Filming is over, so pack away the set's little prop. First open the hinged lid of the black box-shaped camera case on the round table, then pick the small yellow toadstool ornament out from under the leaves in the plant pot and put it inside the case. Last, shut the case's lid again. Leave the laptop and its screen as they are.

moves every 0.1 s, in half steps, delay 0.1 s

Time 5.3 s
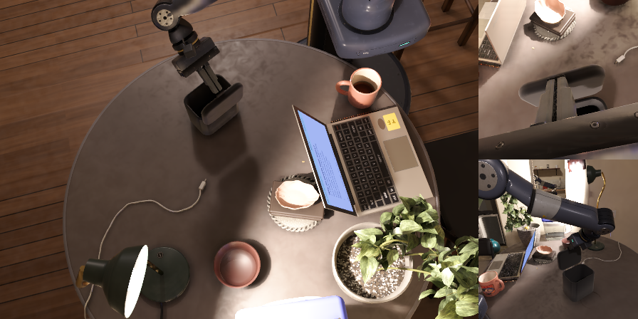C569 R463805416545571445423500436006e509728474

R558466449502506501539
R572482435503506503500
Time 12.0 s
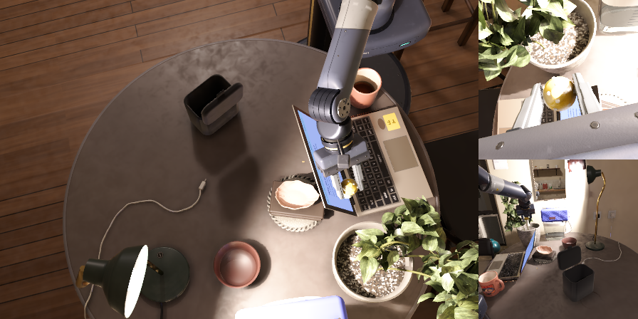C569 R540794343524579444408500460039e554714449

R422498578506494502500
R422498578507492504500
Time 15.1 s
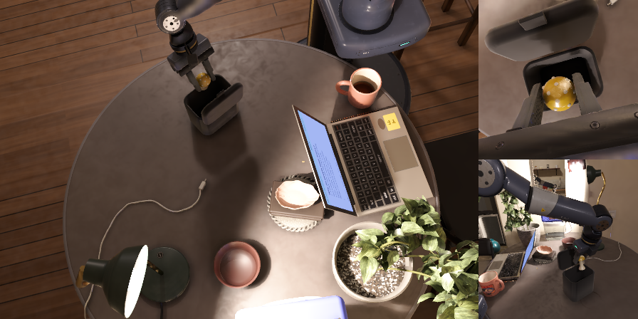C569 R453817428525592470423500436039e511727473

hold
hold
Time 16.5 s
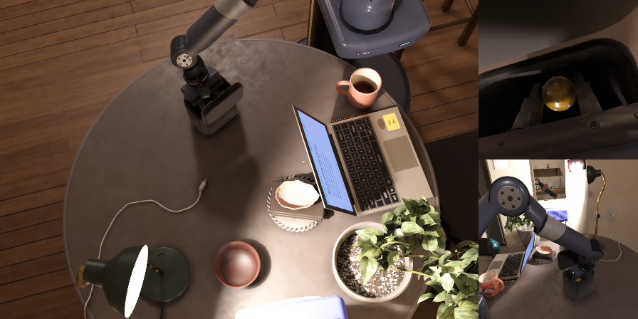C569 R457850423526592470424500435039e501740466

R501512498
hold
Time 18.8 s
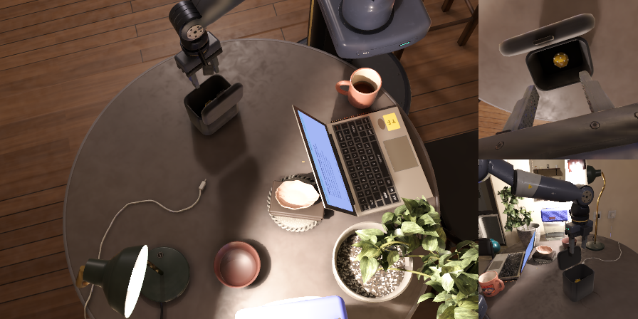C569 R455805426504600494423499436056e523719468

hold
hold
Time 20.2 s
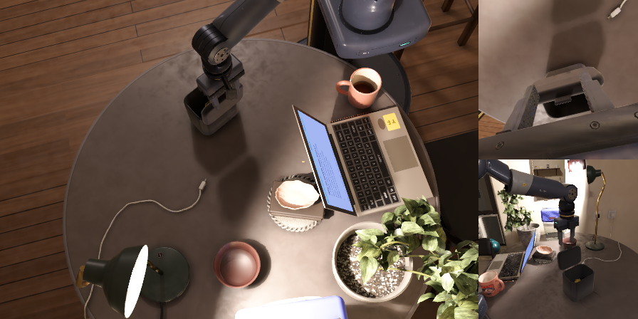C569 R469804409504600495423500436056e530718461

R478536526
R464504546
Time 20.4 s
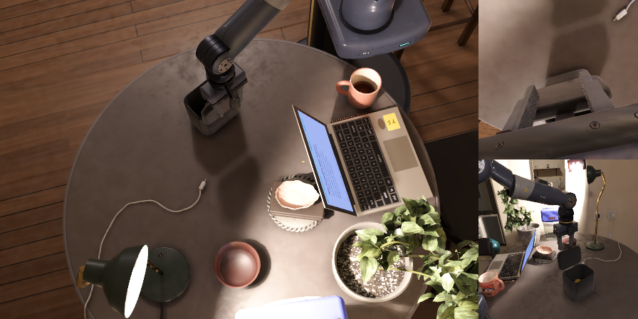C569 R470814407504600494424500436056e528719460

R457494555500500500500
R457500555
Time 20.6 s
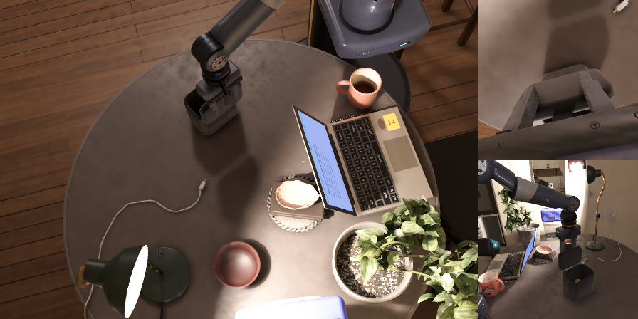C569 R466815412504600494424500436056e526720461

R456512552
R459524549
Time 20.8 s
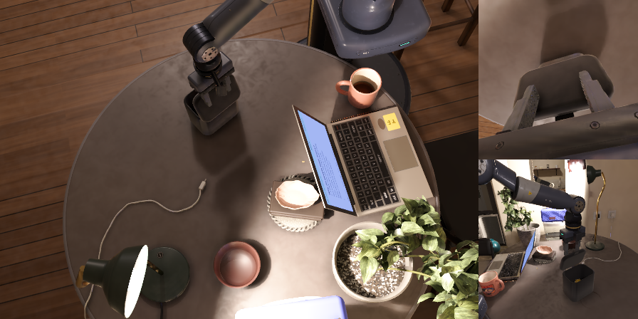C569 R461815418505600494424500436056e523720464

R464536543
R472542537
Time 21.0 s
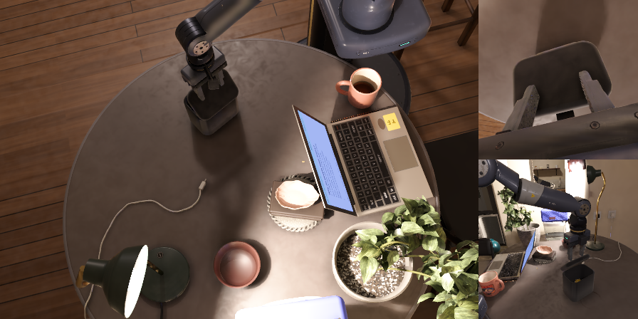C569 R456817424505600494424500435056e520722465

R480540527
R486534517
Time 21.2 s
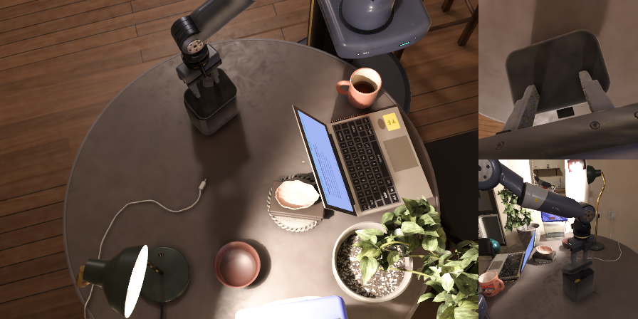C569 R453822428505600494424500436056e517724466

R492528509
R496524507
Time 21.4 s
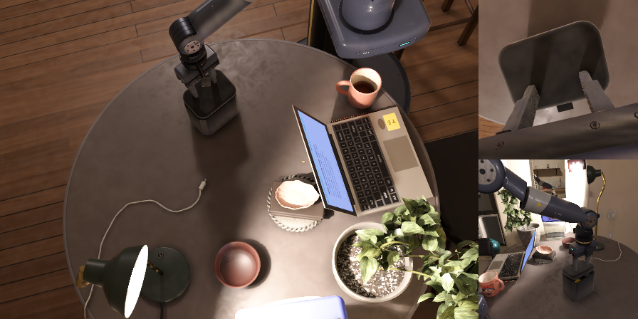C569 R451826430505600495424500435056e515726466

R499514504
hold
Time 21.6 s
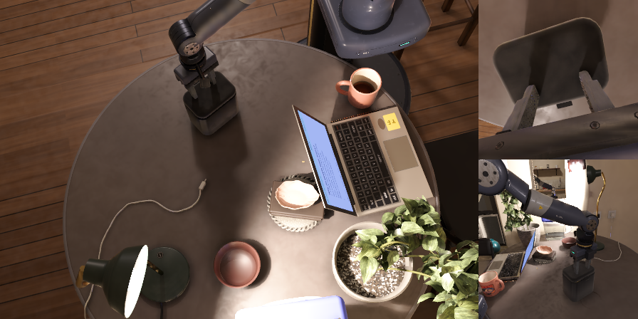C569 R451828430505600494424500436056e514727466

hold
R501474506
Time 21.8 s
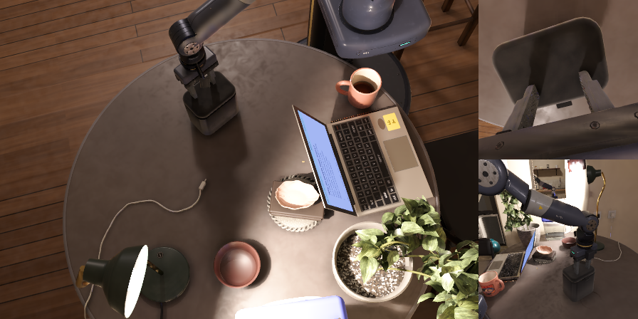C569 R450828431504600494424500436056e514727466

R497436510500500500540
R487406515500500500540
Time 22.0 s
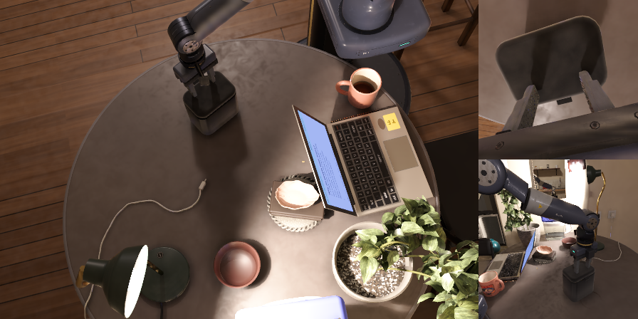C569 R450825431504600495424500436056e514726467

R484402523500500500540
R484412523500500500540
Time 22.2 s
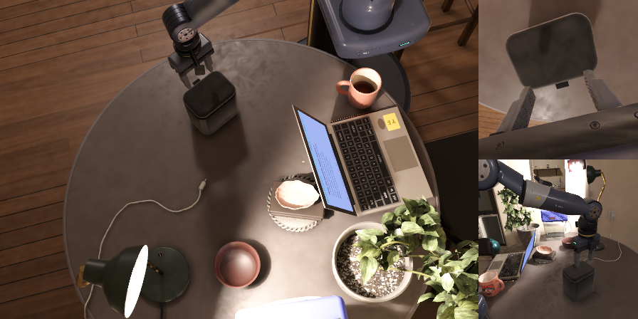C569 R449817433504600495424500436067e517723469

R487432518500500500534
R492462509
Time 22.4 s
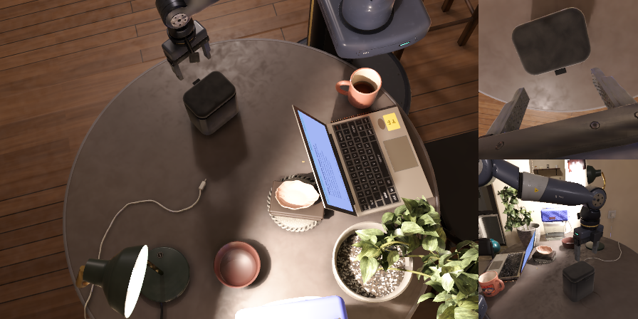C569 R446805436504600494423500436089e518721471

hold
R502498501
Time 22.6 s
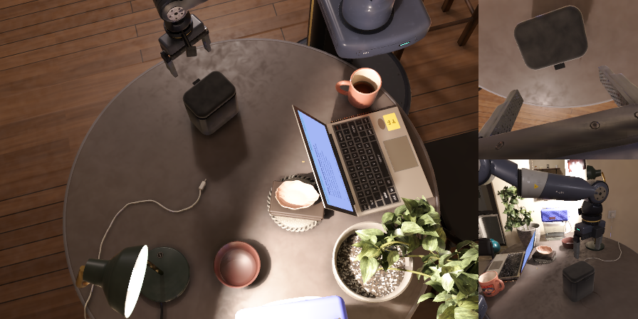C569 R445802436504600494423500436107e519721472

hold
hold
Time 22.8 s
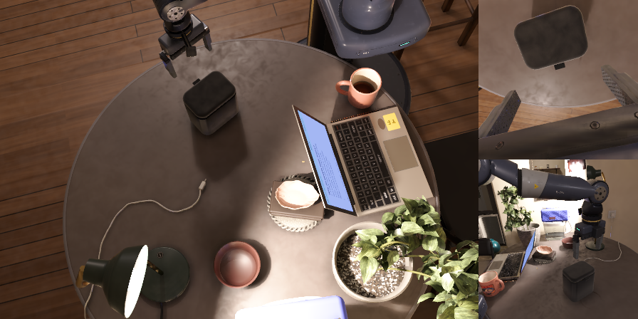C569 R446802437504600495423500436110e519721472

hold
hold
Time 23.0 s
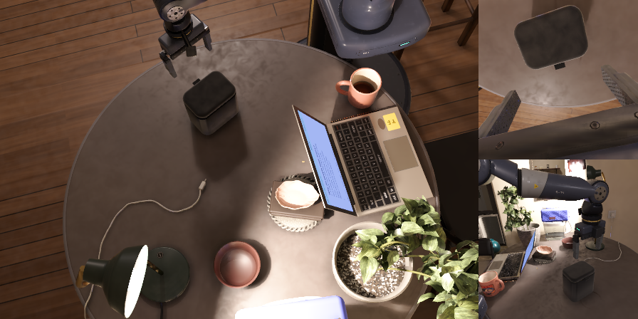C569 R446802437504600495423500436110e519720472

hold
hold
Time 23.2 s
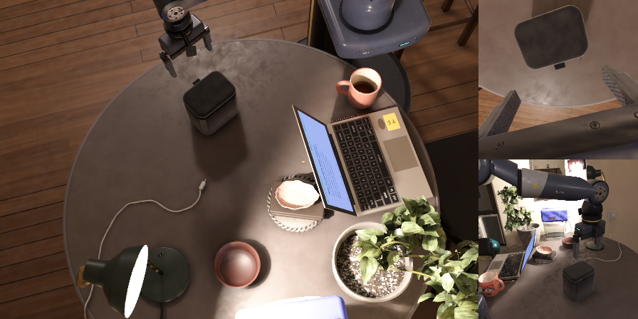C569 R446802437504600495423500436110e519720472

hold
hold
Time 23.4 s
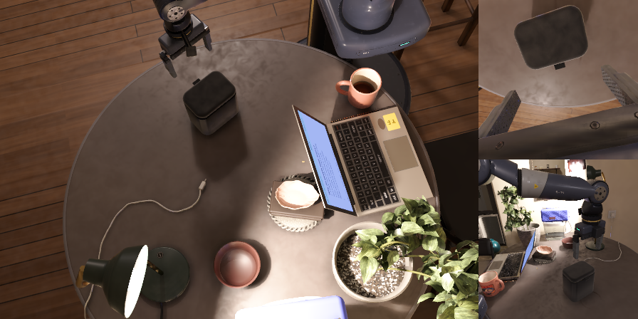C569 R446802437504600495423500436110e519720472

hold
hold
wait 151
done
